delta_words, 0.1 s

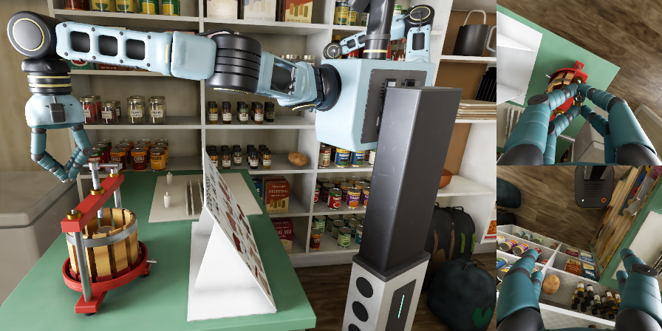R 326 149 1234, 0 100 0, -86 0 -51, 112, tips 19 -66 131, 19 66 131, -19 66 131, -19 -66 131. L -325 183 506, 0 100 0, -83 0 -56, 0, tips 19 5 130, 19 -8 131, -19 -5 131, -19 8 130. Base. Camera 507, 1 31 95, 100 -3 0

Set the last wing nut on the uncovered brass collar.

R right 0 L down 3 away 1 tipaway 0t500476485i500539468m500538466r500462470 B500500500
